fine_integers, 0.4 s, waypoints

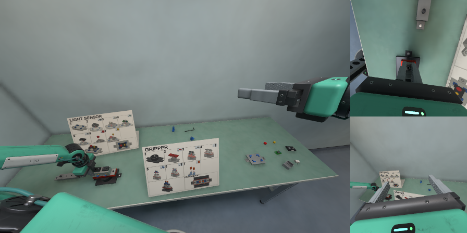R 436 -102 1507, 64 70 -32, 71 -69 -11, 110. L 317 579 936, 1 0 -100, 96 28 0, 14. Base. Head 15 40. Camera 136 24 1636, 74 20 -64, 26 -96 0
43647,-10208,150659,-20486,-7744,-14022,11000,31744,57852,93552,18816,25079,22,1369,0,0,0,2672,6899

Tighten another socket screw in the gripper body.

43641,-10199,150663,-20473,-7739,-14035,11000,31348,57633,93519,11367,29227,30,2369,0,4,3,2672,6899
